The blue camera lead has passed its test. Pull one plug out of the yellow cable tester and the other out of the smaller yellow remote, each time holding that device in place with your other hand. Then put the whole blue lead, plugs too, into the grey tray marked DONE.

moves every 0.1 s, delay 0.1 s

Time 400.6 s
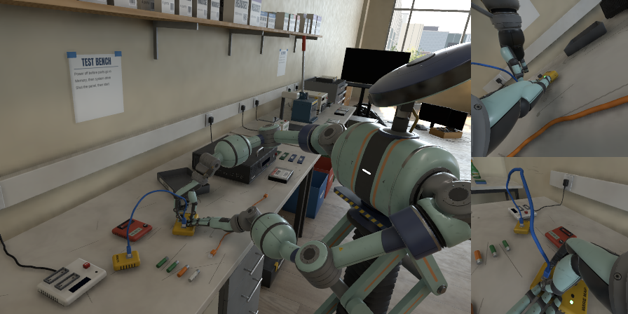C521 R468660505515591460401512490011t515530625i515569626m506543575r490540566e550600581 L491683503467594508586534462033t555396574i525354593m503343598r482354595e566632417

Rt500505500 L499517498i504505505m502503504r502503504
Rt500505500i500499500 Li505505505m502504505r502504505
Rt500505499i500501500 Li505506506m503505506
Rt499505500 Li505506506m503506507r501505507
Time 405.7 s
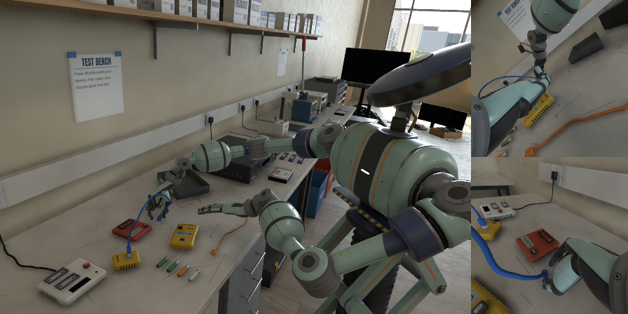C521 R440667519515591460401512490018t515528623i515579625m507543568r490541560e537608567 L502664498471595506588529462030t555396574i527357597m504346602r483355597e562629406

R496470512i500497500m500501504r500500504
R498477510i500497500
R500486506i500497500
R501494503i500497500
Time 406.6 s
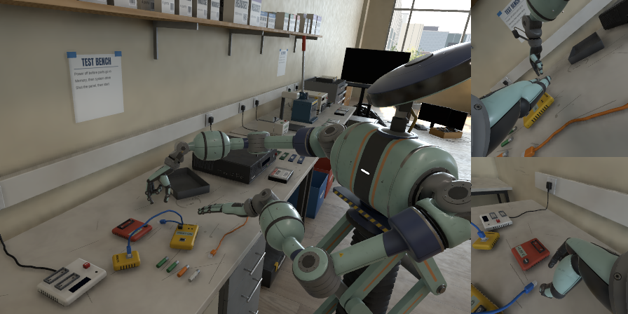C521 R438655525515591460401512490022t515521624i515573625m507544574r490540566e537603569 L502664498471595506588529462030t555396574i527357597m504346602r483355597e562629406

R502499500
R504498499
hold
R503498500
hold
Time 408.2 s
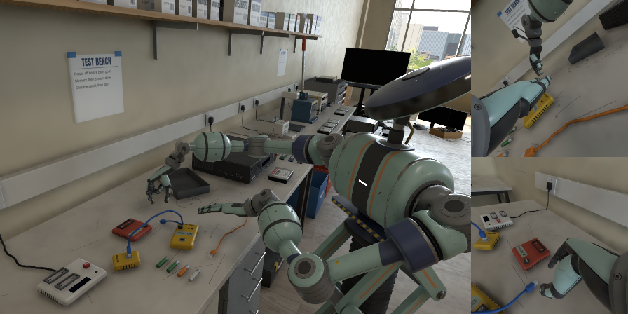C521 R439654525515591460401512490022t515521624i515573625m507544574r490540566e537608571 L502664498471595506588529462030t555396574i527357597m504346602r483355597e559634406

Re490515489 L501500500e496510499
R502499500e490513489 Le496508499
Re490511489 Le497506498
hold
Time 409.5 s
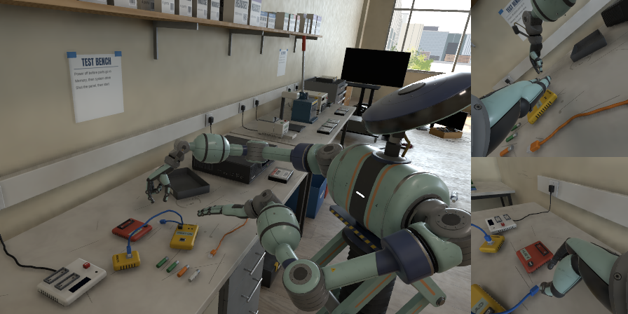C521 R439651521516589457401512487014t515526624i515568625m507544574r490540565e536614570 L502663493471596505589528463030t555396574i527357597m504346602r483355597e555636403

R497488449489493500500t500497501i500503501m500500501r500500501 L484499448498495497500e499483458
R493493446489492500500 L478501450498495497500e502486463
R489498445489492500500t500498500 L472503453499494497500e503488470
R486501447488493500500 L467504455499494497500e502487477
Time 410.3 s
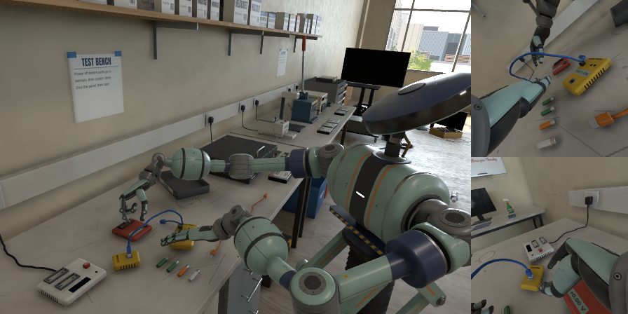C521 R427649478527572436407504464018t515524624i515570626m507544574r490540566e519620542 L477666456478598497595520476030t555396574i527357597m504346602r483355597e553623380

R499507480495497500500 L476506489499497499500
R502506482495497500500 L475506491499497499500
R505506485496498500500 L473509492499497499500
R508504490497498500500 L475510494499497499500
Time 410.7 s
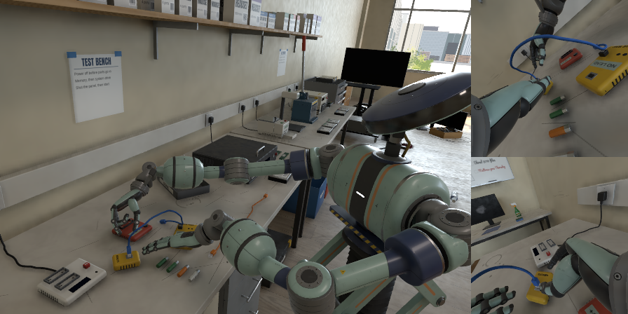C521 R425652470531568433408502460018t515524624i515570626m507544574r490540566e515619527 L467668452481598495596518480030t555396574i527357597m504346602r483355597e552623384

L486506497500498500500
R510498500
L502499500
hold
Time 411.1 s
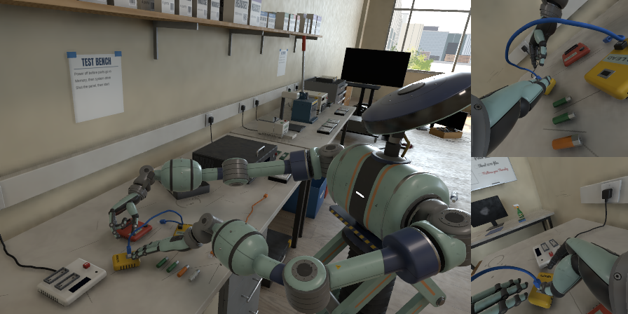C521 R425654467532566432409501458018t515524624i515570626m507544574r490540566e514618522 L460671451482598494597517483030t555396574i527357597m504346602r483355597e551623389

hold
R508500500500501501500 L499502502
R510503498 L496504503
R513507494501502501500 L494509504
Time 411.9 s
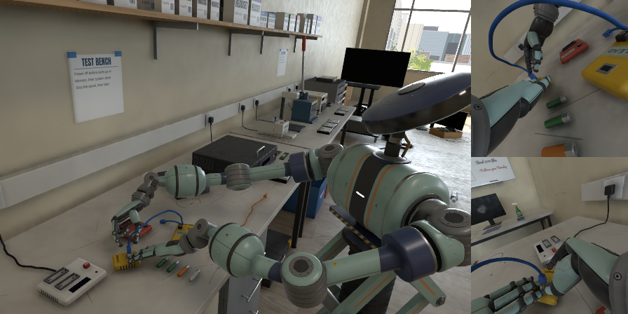C521 R428659462529567432408500460014t515526624i515567626m507544574r490540566e516625527 L456678452481598494597518483031t555396574i527356596m504345600r483355597e551625394

R507505495t500504500i500494500 L501521499m501503504
R504503498t500504500i500494500 L501521499m501504505
Rt499504500 L501519499i501505506m502504506
Rt500504500i500499499 Li502506507m503507509
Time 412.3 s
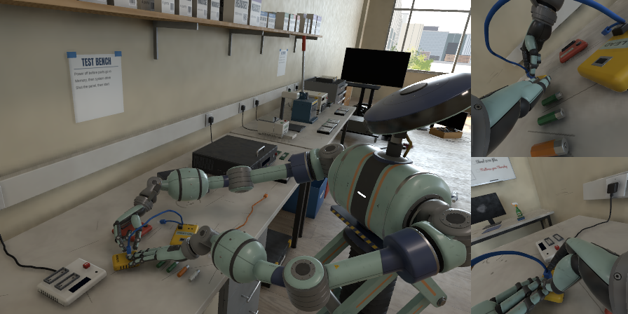C521 R430661460528567432408499461006t515532624i515562626m507544574r490540566e518628527 L456681453475597496596524483036t555396574i525351589m502340594r483355597e552628395

Rt500504500 L502514498i502509511m503508511
Rt500505500 Li503510513
Rt500505500 Li503511514m504509511
Rt500505500 Li503512514m504511513
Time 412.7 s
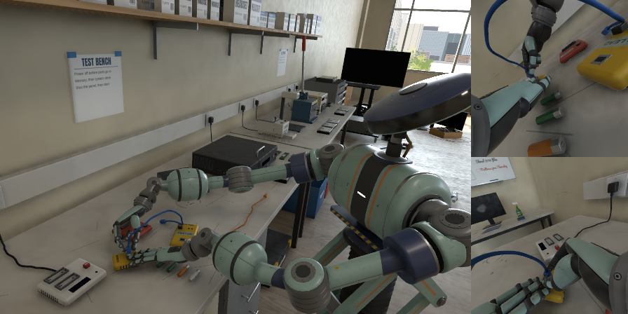C521 R430661460529567432408499461002t515536625i515562625m507544575r490540566e518628527 L456682453474596497595525483036t555396574i525351589m503340593r483355597e552629394

Rt501511496i502487496m500500499r500500499 Li504512514m504512514
Rt503526487i505472488m500500497r500500497 Li504512514m504515516
Rt505539477i508461478 Li503514515m504516517
R501498502i508462477m500500497r500500497 Li503514516m504516517
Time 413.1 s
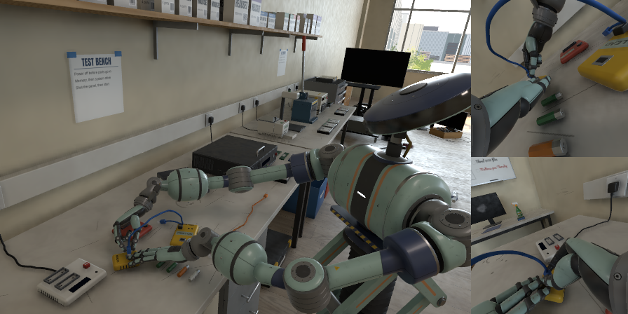C521 R430661460529567432408499461000t515538624i516560625m507544573r490540565e518628527 L455681453473596497595526483034t555396574i526352591m504342595r483355597e552628394

R502495502i507462477m500500497r500500497 L504515498i503515516m504516517
R501490502t506538477i508462477m500500497 Li503513514m504517518
R501485502m500500497r500500497 Li503515515
R501480502 Li502515515m503517518
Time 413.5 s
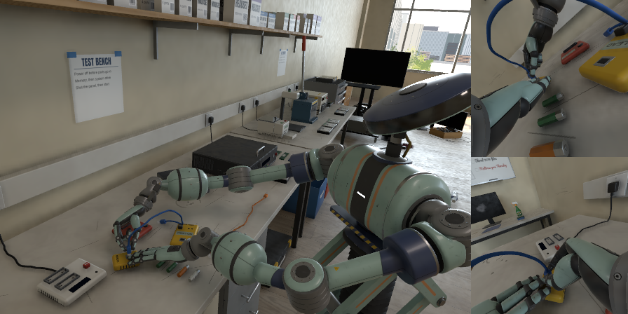C521 R429659460529567432408499461000t515539624i516560625m507544569r490540561e518628528 L455681453472596497595527484033t555396574i527354593m505343598r483355597e552628394

R502485501t506537478m500500497r500501497 Li502516515m503516516
R501488500 Li502516516m503517517
R501491500 Li502516516m503518518
Rt507537478m500500497r500501498 Li502516516m503519518
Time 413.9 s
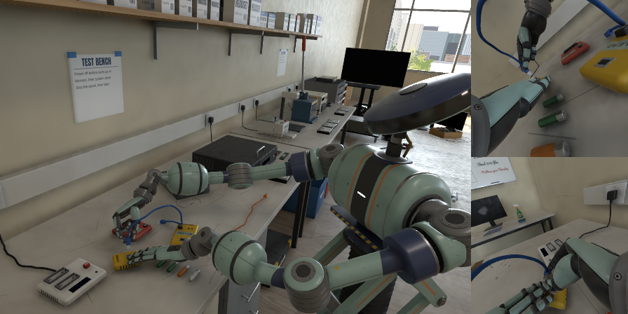C521 R430653460529567432408499461000t515539624i516560625m507544566r490541558e517625529 L455681453472596497595527484032t555396574i527355595m505344599r483355597e552628394

R501499502 Li502517516
Li502516515
Rm500501498r500501499 Lm503519518
Li502517515m503520518
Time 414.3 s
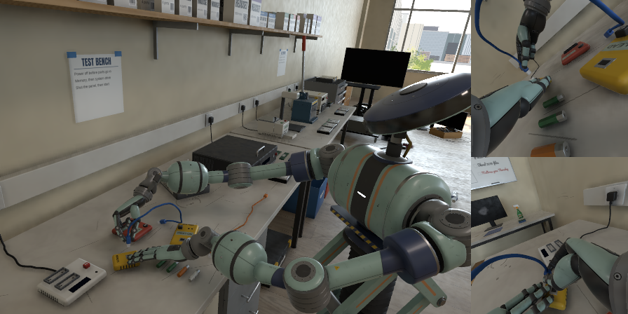C521 R430652460529567432408499461000t515539624i516560625m507544564r490542557e517625530 L455680453472596497595527484031t555396574i527356596m504345600r483355597e552628394

hold
R500502501 Li501517515m503520518
R499503501 Lm503520518
R499503501
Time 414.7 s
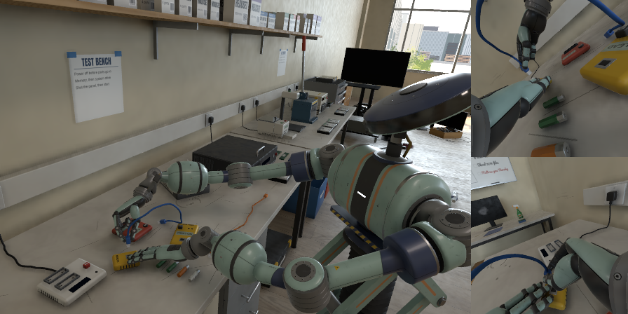C521 R429653460529567432408499461000t515539624i516560625m507545562r490543556e517625529 L455680453472596497595527484030t555396574i527356596m504346601r483355597e552628394

Lm503521518
hold
Li501517515
Lm503521518
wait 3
R501497501 L506515498
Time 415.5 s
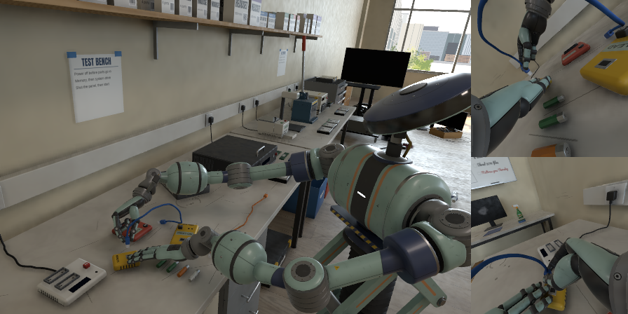C521 R429653460529567432408499461000t515539624i516560625m507545562r490543556e517625528 L455680453472596497595527483030t555396574i527357597m504346601r483355597e552628394

R501492501 L507509498
R501485501 L507500498m503521518
R502479502501501501500 L509491497
R503471503502501501500 L516482497
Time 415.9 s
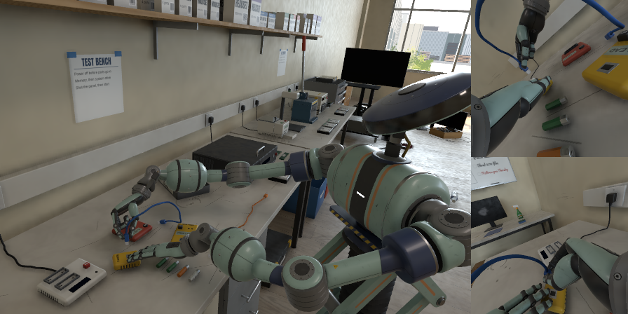C521 R428649460529567432408500461000t515539624i516560625m507545562r490543556e516623529 L455678453475597496596524483025t555396574i528362602m506350606r483355597e552627394

R503465505503501502500 L523475496i499512509m501517513e498486488
R503457505504501503500 L529469496i499500500m500509506e499484481
R502452506505501504500 L533464495i499489492m498493495
R502447508507502506500 L536464496i499486489m498484487
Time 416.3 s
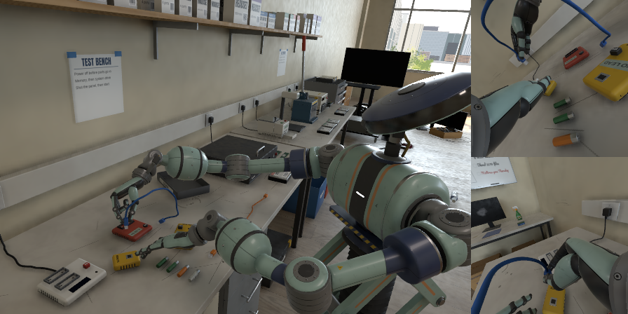C521 R428634462526572435408499462000t515539624i516560625m507545562r490543556e516617533 L464667451480598494597519483011t555396574i527372611m507368620r483355597e551621386

R503443510509502507500 L535465496i499490491m498481484
R503442513511503508500 L531469496i500494493m499488489
R502442514512503509500 L526474497i500495495m499494494
R502443516513503510500e497460489 L517483498
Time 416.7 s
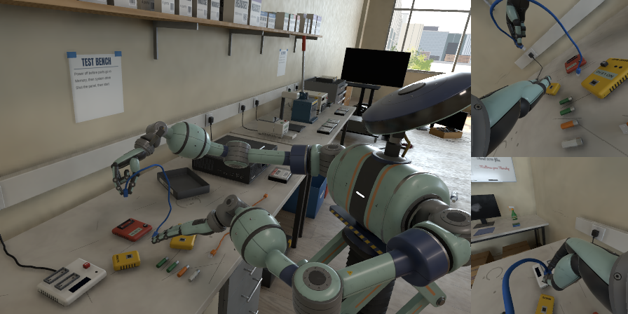C521 R428612467516582445407495465000t515539624i516560625m507545562r490543556e515605535 L477654449481598494597518483028t555396574i527359599m505348603r483355597e553617376

R502444518514504510500e498458488 L509492499
R502446522515504511500e500460488 Li500500499
R502447523515504511500e501463485 L502499500i500499498
R502450526515503511500e503465486
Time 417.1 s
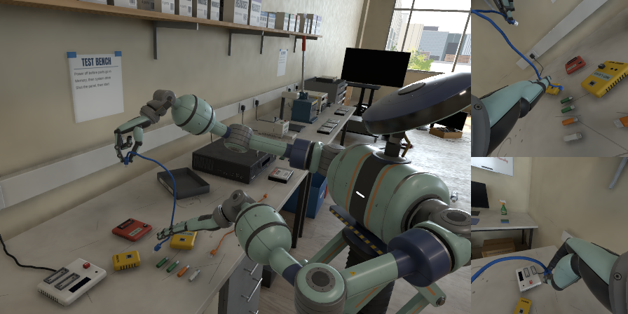C521 R428590475501593464406488468000t515539624i516560625m507545562r490543556e515589536 L480651448481598494597517483029t555396574i526357598m504347602r483355597e553615374

R502451528515503511500 Li500499498
R501453532515504511500
R502455534515504511500t508537478
R501459536516504511500
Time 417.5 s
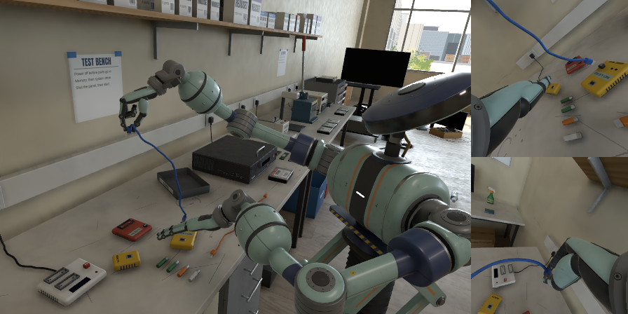C521 R427572486487598483407482469000t515539624i516560625m507545562r490543556e517576536 L480651448481598494597517483029t555396574i526359600m504347602r483355597e553615374

R501461538516504512500
R501464541515503512500 L501499501
R500466543515503511500
R499469545515504511500
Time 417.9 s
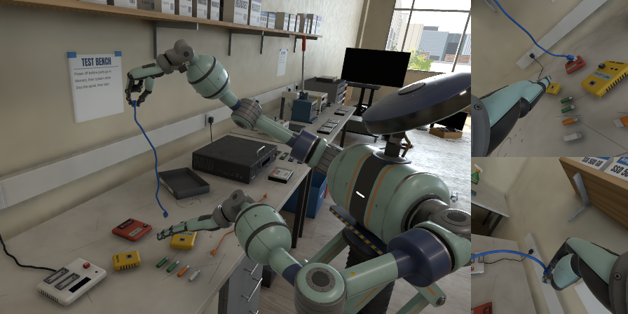C521 R426554505470595509409474469000t517539624i516560625m507545562r490543556e521567538 L480651448481598494597517483028t555396574i526359600m504347602r483355597e553615374

R500471545515504511500
R500475548516504511500e506492505
R499478550516504511500e507495508
R499480551515503512500
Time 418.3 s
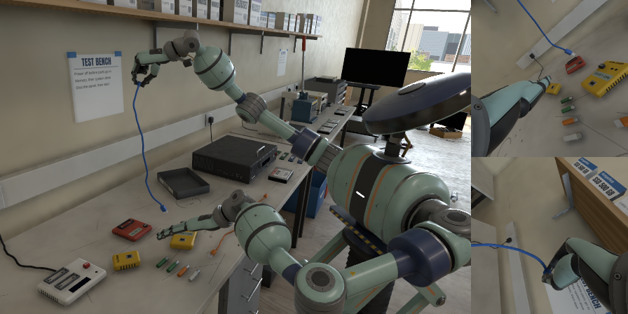C521 R425542525458585532411468467000t518539624i516560625m507545562r490543556e525562543 L480651448481598494597517483028t555396574i526359600m504347602r483355597e553615374

R499483551515503512500
R498486552515504511500t503537478
R497489553515504511500
R497492554515504512500
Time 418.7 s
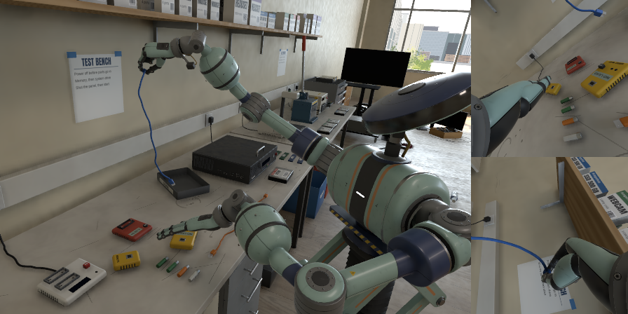C521 R424536545449570550414463465000t519539624i516560625m507545562r490543556e529563552 L480651448481598494597517483028t555396574i526359600m504347602r483355597e553615374

R498495555516503512500
R498497556516503511500
R497499555515504511500e505513514
R497502555515504511500
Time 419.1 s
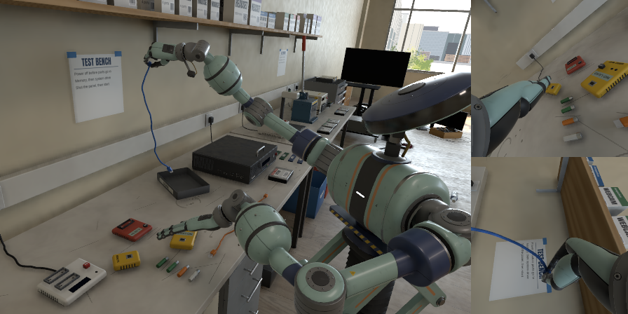C521 R423532572442545568419458459000t518539624i516560625m507545562r490543556e534570562 L480651448481598494597517483028t555396574i526359600m504347602r483355597e553615374

R497504555515504512500t502537479
R497507556515503512500
R497510555515503511500
R498511552514503510500
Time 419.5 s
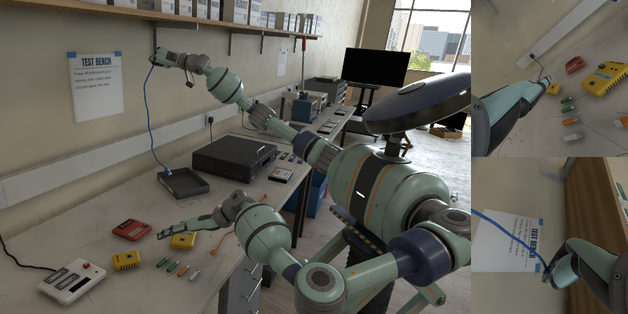C521 R422533595441520578423456454000t518539624i516560625m507545562r490543556e539577571 L480651448481598494597517483028t555396574i526359600m504347602r483355597e553615374

R498510546513503510500
R498509540511503509500
R499509534510503507500
R500507527508502506500
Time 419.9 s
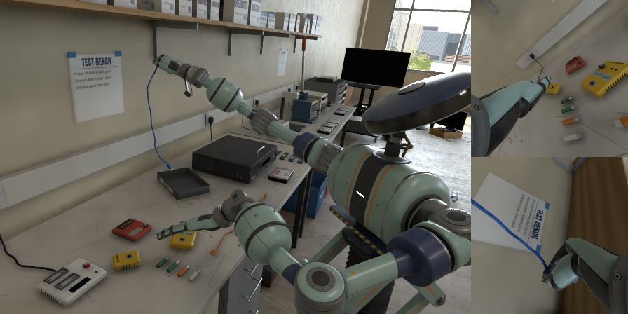C521 R421537614444498583427455449000t518539624i516560625m507545562r490543556e541583575 L480651448481598494597517483028t555396574i526359600m504347602r483355597e553615374

R501506522506501505500
R502504515505501504500
R502502510t502536479i509461476
R502501504501501501500
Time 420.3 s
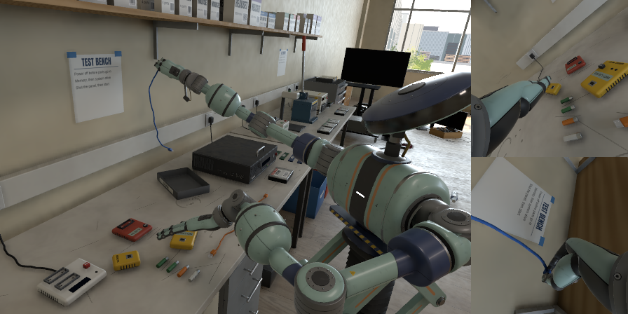C521 R421539622446488583428456446000t518539624i516560625m507545562r490543556e540586575 L480651448481598494597517483028t555396574i526359600m504347602r483355597e553615374

hold
R504498500
hold
hold
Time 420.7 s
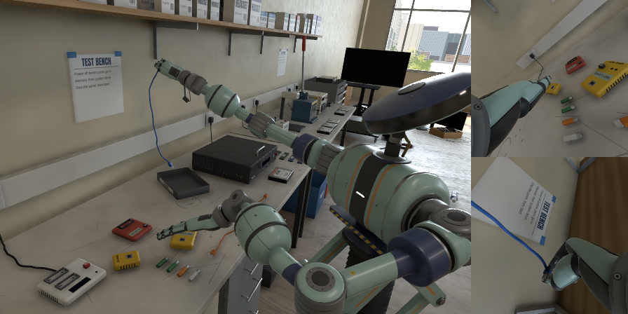C521 R420540623446486583428456446000t517539624i516560625m507545562r490543556e539586574 L480651448481598494597517483028t555396574i526359600m504347602r483355597e553615374

hold
Rt501536479
R504498500
R506497500
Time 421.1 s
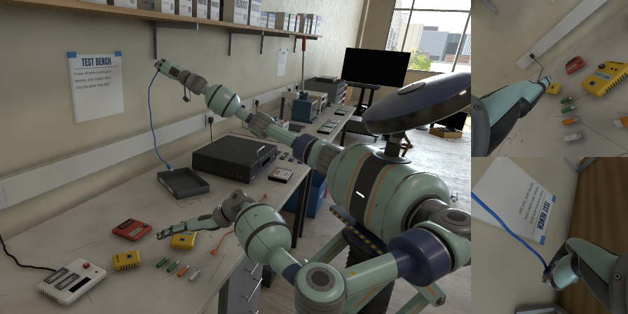C521 R420539623446486583428456447000t517539624i516560625m507545562r490543556e539586574 L480651448481598494597517483029t555396574i526359600m504347602r483355597e553615374

R506496500
R505497500
hold
hold
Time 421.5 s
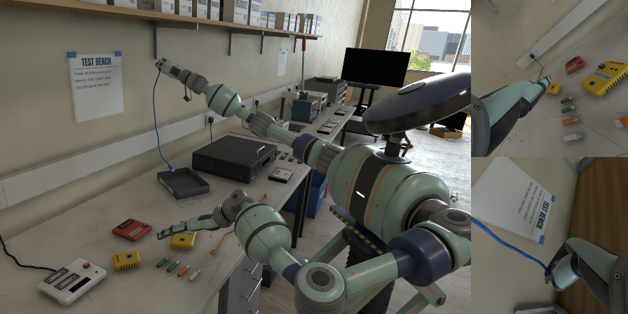C521 R421539623446487583428456447000t510540623i516560625m507545562r490543556e540586574 L480651448481598494597517483029t555396574i526359600m504347602r483355597e553615374

Rt511535480
hold
Rt516535481
hold
